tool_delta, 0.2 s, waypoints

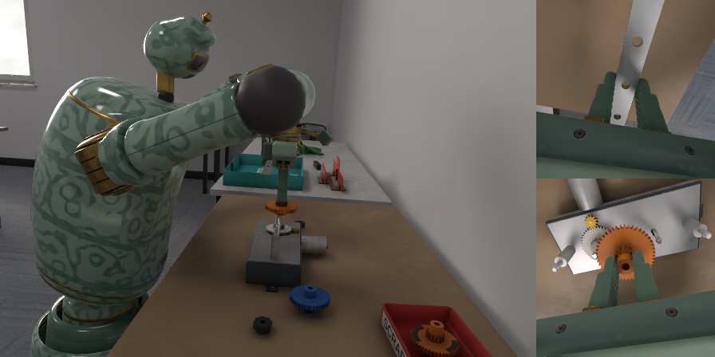R 43 229 808, 0 100 0, -9 0 -100, 18. L 17 213 1104, 0 100 0, -100 0 8, 24. Base. Camera 383, 1 23 97, 100 -5 0

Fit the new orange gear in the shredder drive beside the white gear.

R498500504500500500483 L500500499500499500477 B500500500
